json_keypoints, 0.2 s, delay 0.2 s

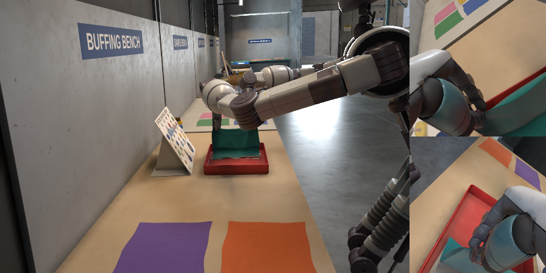R 600 -301 163, 0 -1 -100, -23 97 -1, 0, tips 21 51 152, 30 67 154, 6 65 153. L 785 -256 164, 1 0 -100, -23 97 0, 0, tips 22 -51 151, 30 -69 154, 6 -66 152. Base. Camera 208 1539 586, 33 -91 -24, -94 -33 -5
{"right": {"points": [600.7, -300.4, 283.2, 602.6, -310.9, 163.3, 598.0, -291.4, 163.2], "thumb": [21.4, 51.4, 152.0], "index": [29.7, 67.4, 154.2], "middle": [6.4, 65.1, 153.1]}, "left": {"points": [783.7, -256.8, 284.1, 782.6, -246.6, 164.1, 787.2, -266.1, 164.1], "thumb": [21.6, -51.4, 151.3], "index": [30.4, -69.2, 153.9], "middle": [5.8, -66.2, 152.2]}, "base": [0.0, 0.0, 0.000]}

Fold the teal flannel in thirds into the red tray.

{"right": {"points": [605.4, -322.8, 261.5, 607.1, -333.5, 141.6, 602.5, -314.1, 141.5], "thumb": [23.5, 65.4, 147.0], "index": [29.2, 57.4, 150.0], "middle": [6.1, 63.6, 151.8]}, "left": {"points": [788.6, -279.3, 262.5, 787.6, -269.3, 142.5, 792.2, -288.8, 142.5], "thumb": [23.1, -63.5, 146.7], "index": [29.3, -59.5, 150.6], "middle": [5.9, -66.1, 152.5]}, "base": [0.0, -0.1, 0.000]}
